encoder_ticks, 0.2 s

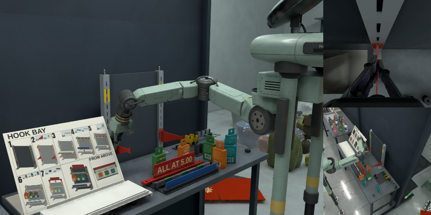R joints 17 102 -98 87 -101 75 -107, 838 251 121, 42 0 -91, 0 -100 0, 3. Torso joints 617. Base. Camera -328 1067 575, 71 -68 -19, -69 -72 0
2241,3210,933,3042,896,2900,835,3,617,0,0,2048

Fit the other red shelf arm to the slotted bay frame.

2242,3206,933,3029,896,2891,818,0,617,0,0,2048
